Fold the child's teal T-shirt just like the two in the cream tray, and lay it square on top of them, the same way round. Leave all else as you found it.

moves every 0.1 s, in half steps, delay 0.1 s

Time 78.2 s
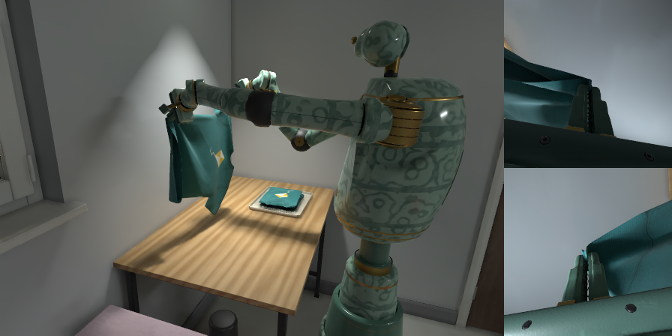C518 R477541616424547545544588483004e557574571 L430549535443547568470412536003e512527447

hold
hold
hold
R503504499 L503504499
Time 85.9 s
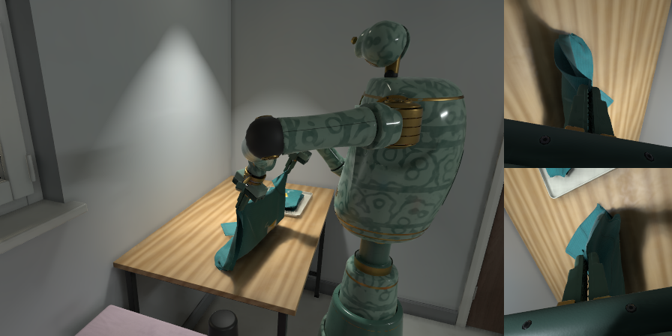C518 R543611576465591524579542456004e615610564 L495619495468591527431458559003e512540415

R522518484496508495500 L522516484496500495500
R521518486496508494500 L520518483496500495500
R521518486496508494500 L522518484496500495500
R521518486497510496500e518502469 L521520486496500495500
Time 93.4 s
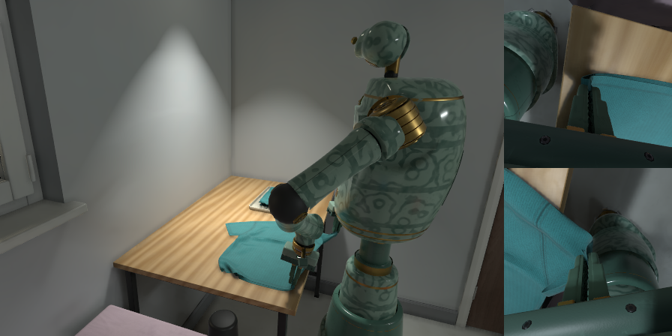C518 R593667548483598506597515520004e672592542 L540674471484598506408483534003e526577414

hold
R500500500
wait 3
L500500500
L498500499
hold
L500500500
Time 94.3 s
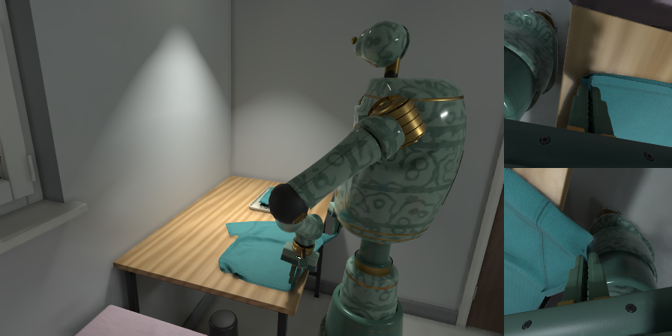C518 R594668548483598506597515521004e672592543 L540674470484598506408483535003e526577414

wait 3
R499494502e498500508 L500498500
R496488503500502500500e498500508
R494482504498504499500 L500496500
R492476503498504499500 L500494500
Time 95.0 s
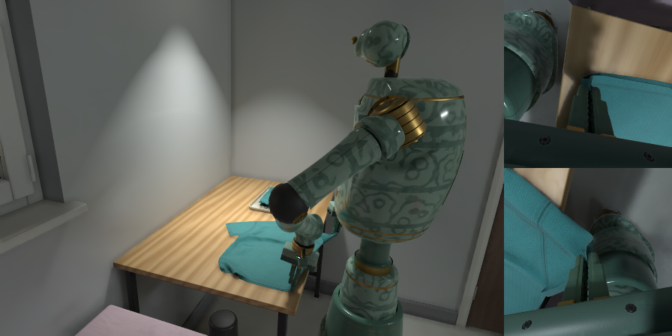C518 R594667548483598506597515521004e672592544 L540674471484598506408483534003e526577414

R487470504499506497500 L498492499499498497500
R484468505499506497500 L498492499
R481468506498508499500 L497492501
R480468508498506499500 L499492502498500499500
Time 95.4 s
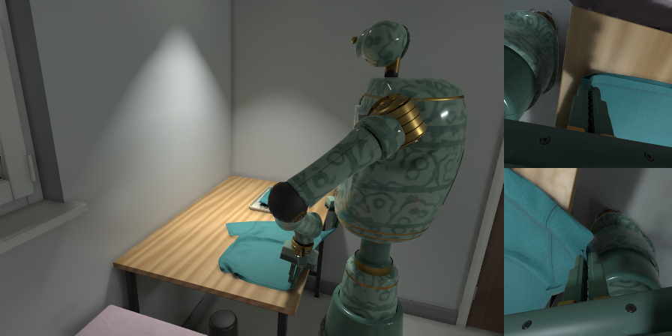C518 R591661549485599506598514516004e671593545 L540672470485599506407484534003e525576413

R480470508498506499500 L497492501
R480474508498506499500 L496494503499500497500
R478476509499508497500 L495494502
R478478509499508497500 L496494503
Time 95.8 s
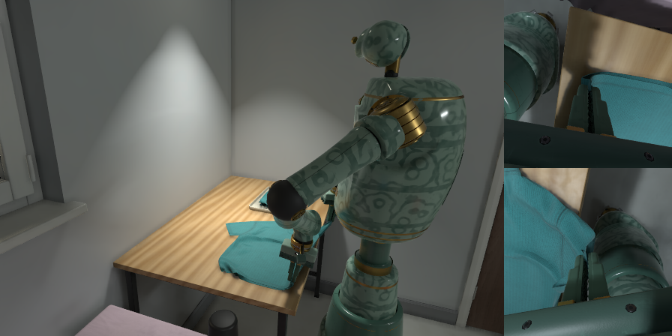C518 R587655551486599505598514512004e668596546 L539671471486599505407485534003e525575414

R478482509499506497500 L497494501499500497500
R478486509499504497500 L496496503
R475488510497504496500 L495496502498500495500
R472488510498504495500 L492496503496500494500
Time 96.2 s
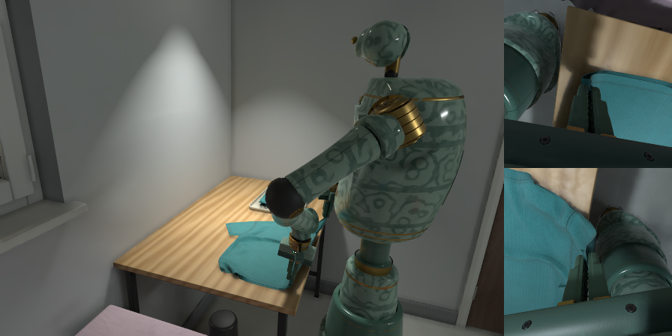C518 R582651552488599505599512507004e662600548 L538670471487599505407486534003e524574414

R469488511498504495500 L492496503496500494500
R469488511496504494500 L492496503498500495500
R469490511496504494500e452520536 L492496503498500495500
R469490513498504495500e452516536 L489496503498498495500
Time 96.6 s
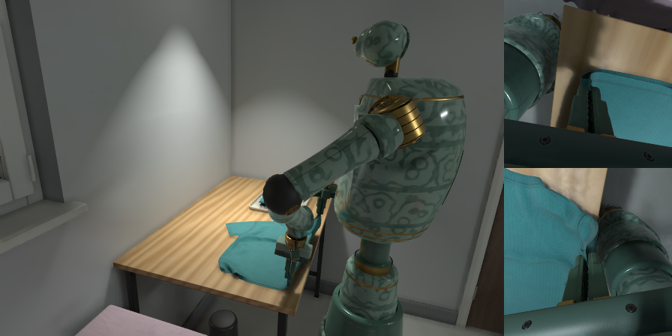C518 R576649555492600503600508504004e653605553 L537669472491600503407491535003e522572415

R467492512498504495500e451514533 L488496505497498492500
R467492512496504494500e450512531 L489496503497500492500
R467494512496504494500e451510529 L489498503498500495500
R469496513498504495500e455508526 L491498504498500495500
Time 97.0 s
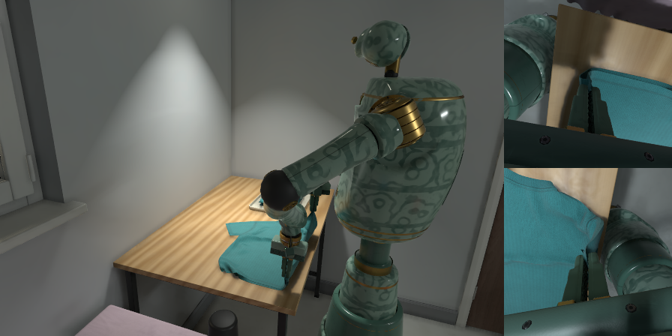C518 R569647557496600502600504501004e642608560 L535669473496600501406496534003e521570417

R469498511497504496500e457506523 L491498504498500495500
R469498511497502496500e461504518 L492500503497500496500
R469500511e464502513 L492500503
R469502511500496500500 L490500502
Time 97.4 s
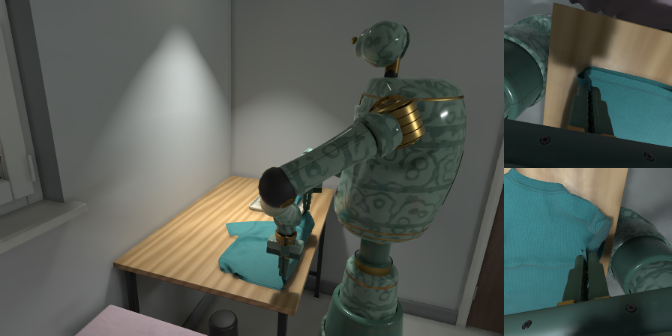C518 R562646560500600500600500498004e633609565 L533668473499600500406499534003e520569418

R469506511 L490502502
R469508513500496500500 L491502504
R469510513500494500500 L491502504
R469512511 L489504503
